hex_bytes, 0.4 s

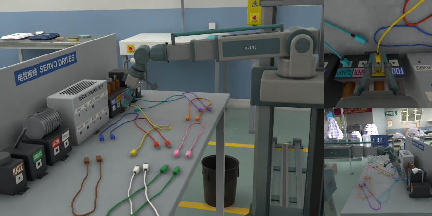R -171 484 1665, -36 93 10, -28 0 -96, 14. Base. Camera 537, -1 30 96, 100 4 0

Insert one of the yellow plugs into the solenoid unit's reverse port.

7877FB835800800800FFF800800800
